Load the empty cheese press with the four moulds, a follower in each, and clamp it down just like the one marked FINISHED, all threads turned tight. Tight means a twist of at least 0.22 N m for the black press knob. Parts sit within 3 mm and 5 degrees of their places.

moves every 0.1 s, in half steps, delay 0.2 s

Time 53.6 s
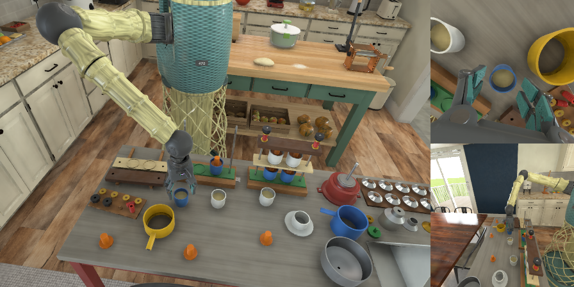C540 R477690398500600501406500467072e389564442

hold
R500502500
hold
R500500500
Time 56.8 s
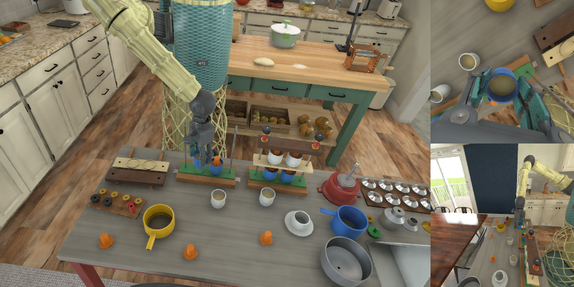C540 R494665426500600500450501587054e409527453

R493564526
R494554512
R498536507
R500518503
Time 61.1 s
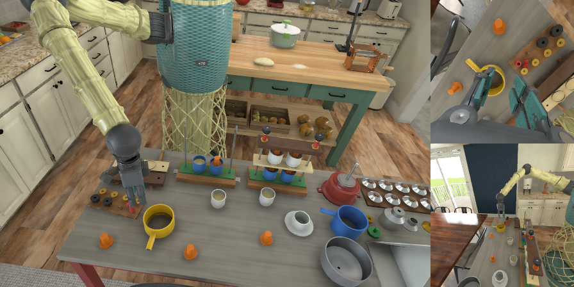C540 R440667371501600501472499596040e375549452

R425538440498502501500
R439540448498502501500e490548487
R455538462
R473528475498502501500
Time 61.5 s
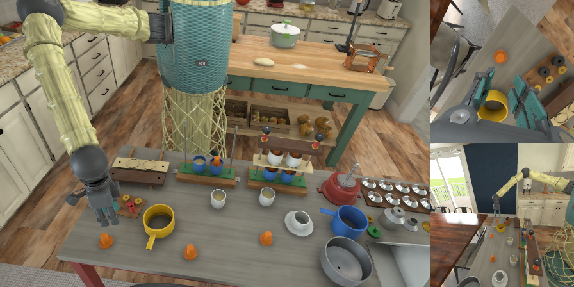C540 R423675358500600501474499597040e373559450

R489514489
R499506496
hold
hold
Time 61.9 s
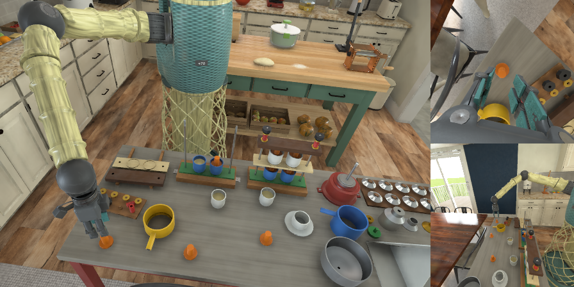C540 R419679354500600501475499597040e373563448

hold
R501498502
hold
hold
hold
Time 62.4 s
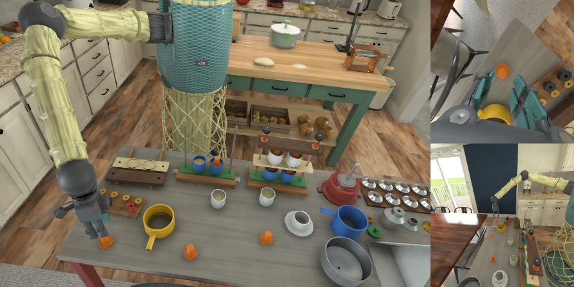C540 R419679354500600500475500597040e373563448

R500510500
R500522500
R501540502
R501550502
R500552503
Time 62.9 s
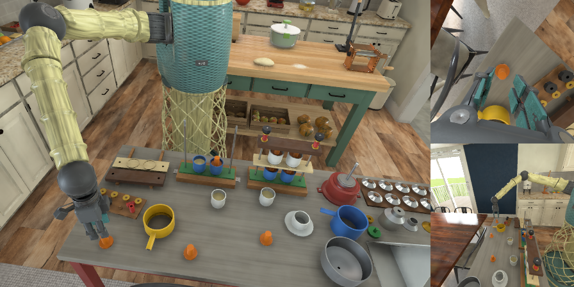C540 R419682354500600500475500597040e374565447

R498544501
R500534503
R501520502
hold
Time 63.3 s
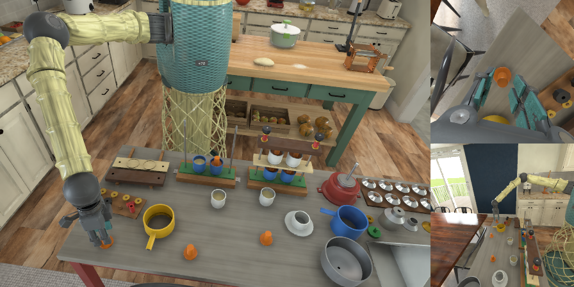C540 R418693354500600501475499597040e376570445

R500502500
hold
hold
R503498500500500500473
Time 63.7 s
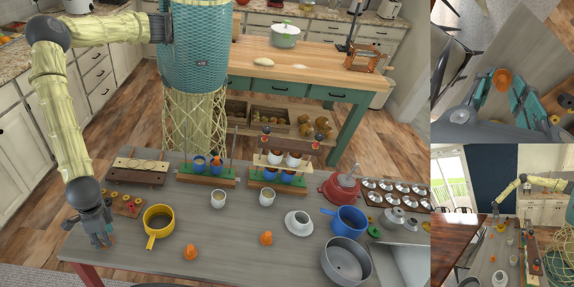C540 R418695354500600500475500597040e376571445

hold
R501498502
hold
R500496500e492504503
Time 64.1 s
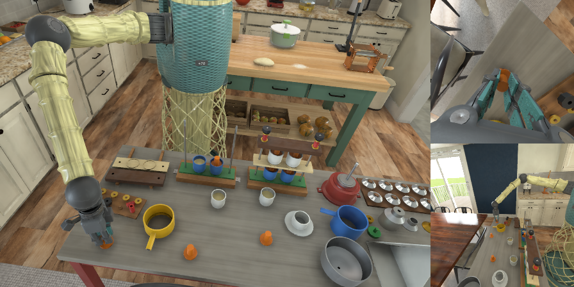C540 R419695354500600500475500597018e376571445

R500484500
R501464502
R508432507
R517406515500498500500
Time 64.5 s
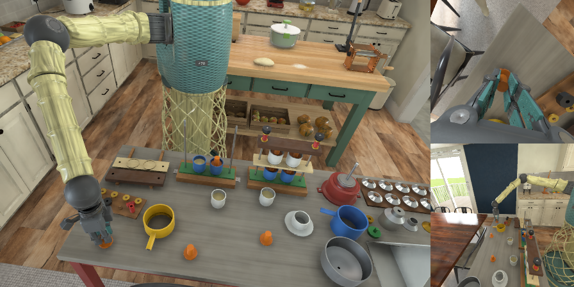C540 R418693354500600500475500597018e375571445

R535394531e485432527
R554400546500496500500e489430529
R571422561500494500500e501434524
R585446573503494500500e512442519
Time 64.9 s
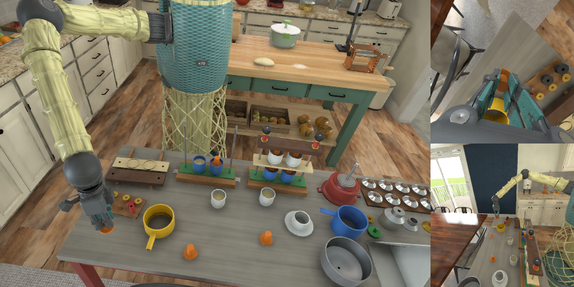C540 R425671360500600499473501596018e372555451

R594466581503494500500e521452511
R597478582502494499500e528458506
R598490583502494499500e534464501
R600496582502494499500e540468496
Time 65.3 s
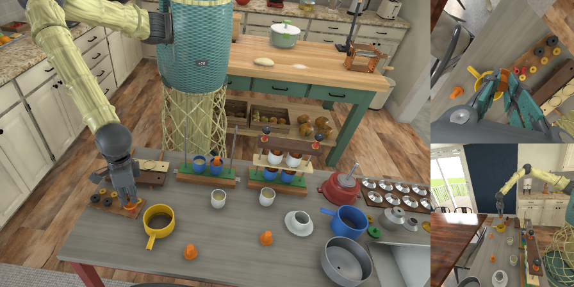C540 R444663376500600499469501595018e376544454

R601498581502494499500e549470495
R601498581502494499500e553474494
R601500581500494500500e558476493
R600500582500494500500e562476492
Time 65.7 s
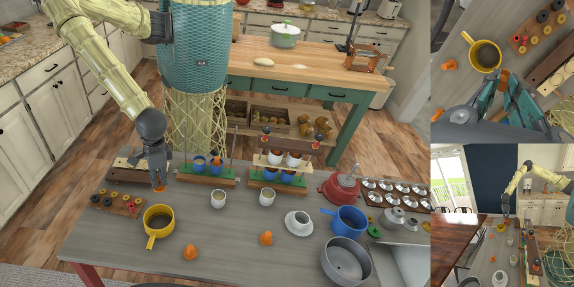C540 R465662394500600500465500594018e386537454

R595502586502494499500
R587506589502494499500
R574514597502494499500
R556518601e552480502
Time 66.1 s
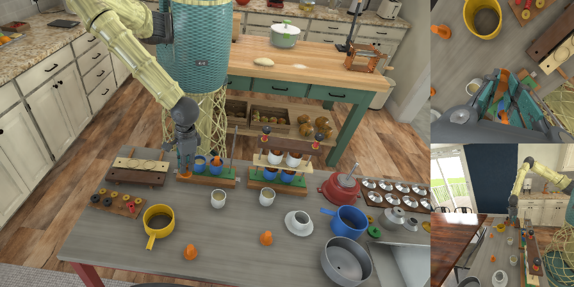C540 R485663412500600499461500592018e400531453

R532520592502498499500e534484504
R509520577502498499500e519486505
R496516554e510492503
R495512532e504496502
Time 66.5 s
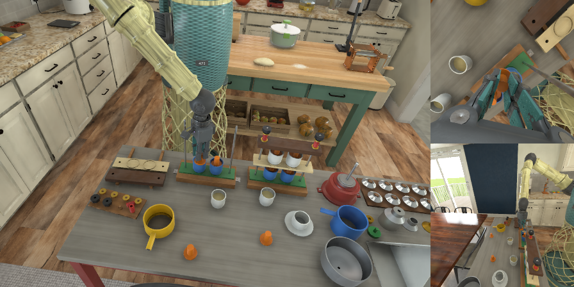C540 R493667431500600500459500591018e409526454

R495506514e501500502
R498502504e500502500
Re497500500
hold
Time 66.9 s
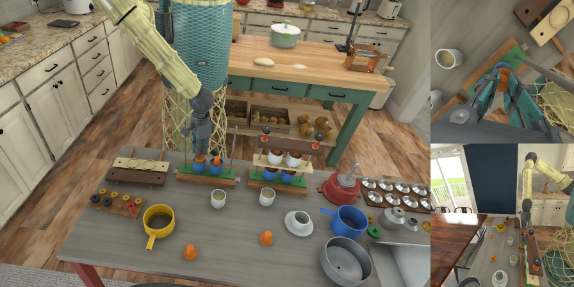C540 R492669435500600500459500591018e410525454

hold
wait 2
R501510502
R501520502
R502528499
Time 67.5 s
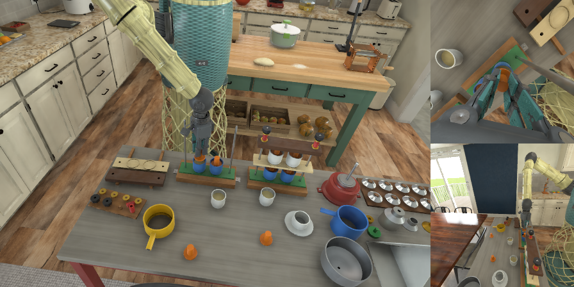C540 R492670435500600500459500591018e410526454

R502530499
R500526500
R501518502498500501514
Re503508495
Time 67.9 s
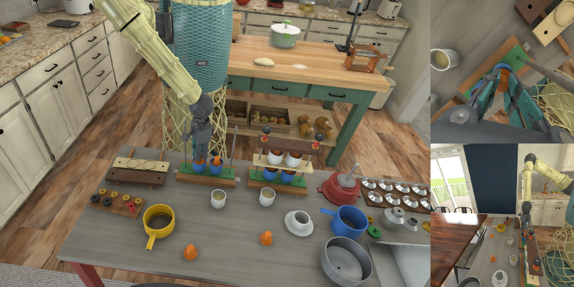C540 R492676435500600500459500591018e414529451

R500502500
hold
hold
hold
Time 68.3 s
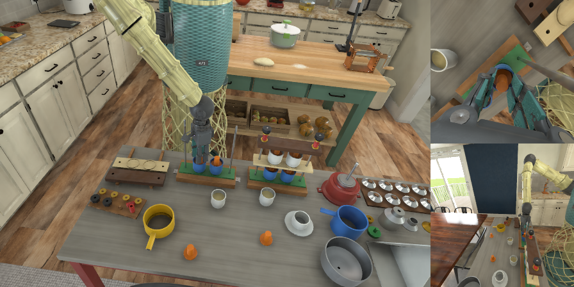C540 R492677435500600500458500591032e414530451

hold
R501486502
R500468500
R501442502
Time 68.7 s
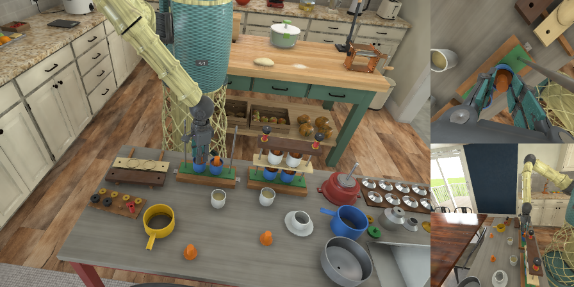C540 R492676435500600500459500591032e414529451

R501420504
R500404510e456456537
R499404521e454456541
R496416541
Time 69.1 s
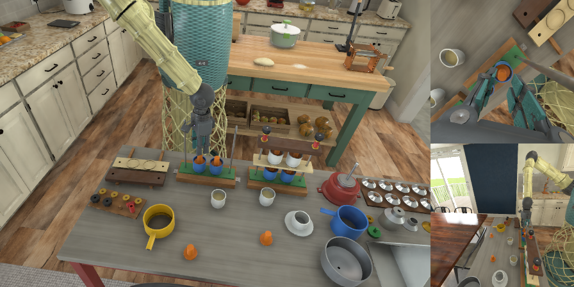C540 R492660436500600500458500591032e407521458

R489434564500500500530
R471466583500502500500
R449498588503508500500e466470537
R422520566503514500500e449486529
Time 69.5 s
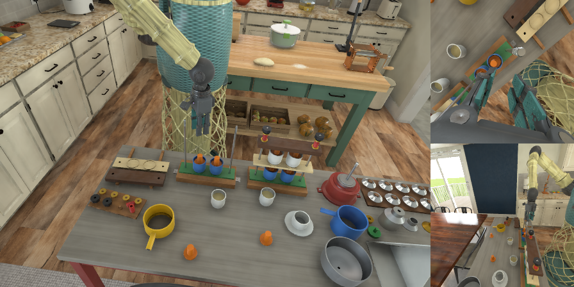C540 R489646449500600499459501591056e400510468

R405530534501518502500e437496527
R395538506501520502500e432506520
R396544487500524500500e434514513
R401552474500526500500e441522506
